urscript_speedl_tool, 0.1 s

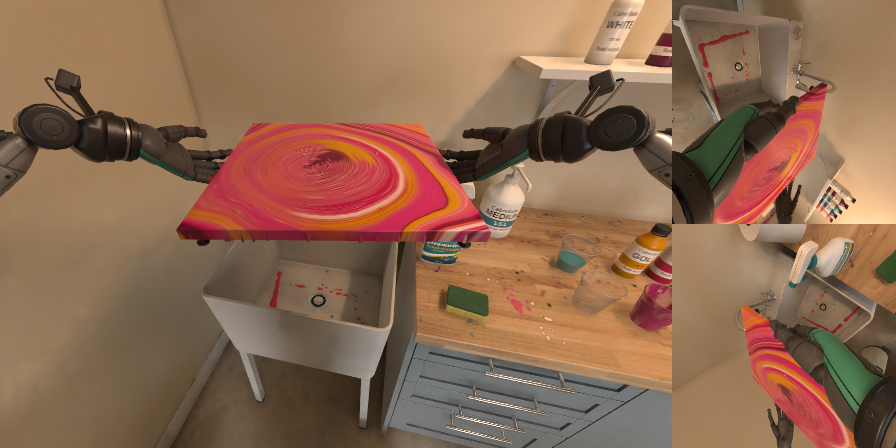R 189 176 482, -85 -14 51, 11 90 43, 15, tips 69 88 87, 30 114 118, 6 122 125, -19 114 119, -42 97 103. L -193 177 482, 86 -13 50, 11 -90 -43, 16, tips 69 -87 87, 30 -114 118, 6 -122 125, -19 -115 119, -42 -97 103. Base. Head 0 38. Camera 665, 0 62 79, 100 0 0

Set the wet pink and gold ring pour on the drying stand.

speedl(in_tool([0.000, 0.000, 0.000, 0.00, 0.00, 0.00]), a=5) # right
rq_move(217) # right
set_thumb([0.000, 0.000, 0.000]) # right
set_index([0.000, 0.000, 0.000]) # right
set_middle([0.000, 0.000, 0.000]) # right
set_ring([0.000, 0.000, 0.000]) # right
set_little([0.000, 0.000, 0.000]) # right
speedl(in_tool([0.000, 0.000, 0.000, 0.00, 0.00, 0.00]), a=5) # left
rq_move(217) # left
set_thumb([0.000, 0.000, 0.000]) # left
set_index([0.000, 0.000, 0.000]) # left
set_middle([0.000, 0.000, 0.000]) # left
set_ring([0.000, 0.000, 0.000]) # left
set_little([0.000, 0.000, 0.000]) # left
set_base([-0.038, -0.006, 0.03])
set_head([0.00, 0.00])
